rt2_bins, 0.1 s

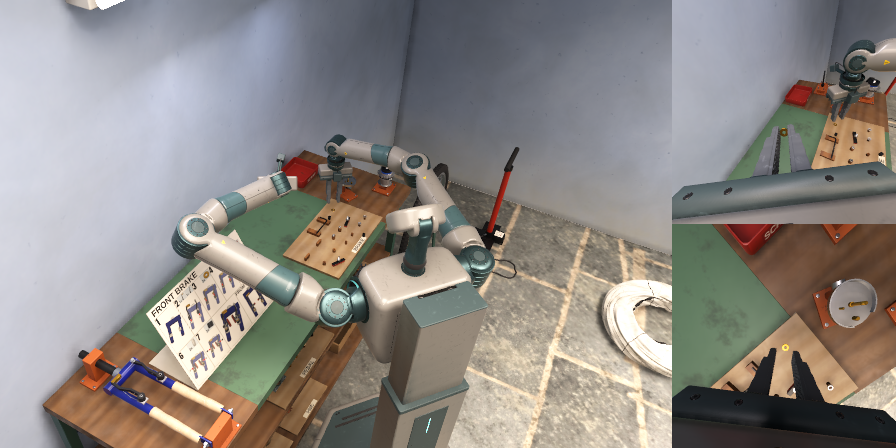R 780 -76 72, 0 0 -100, -17 -99 0, 29. L 661 203 313, 77 -25 -58, -31 -95 0, 14. Base. Camera -903 726 1568, 68 -33 -66, -39 -92 6

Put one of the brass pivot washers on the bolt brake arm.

0 128 128 127 128 128 128 197 128 128 129 128 127 128 234 128 128 128
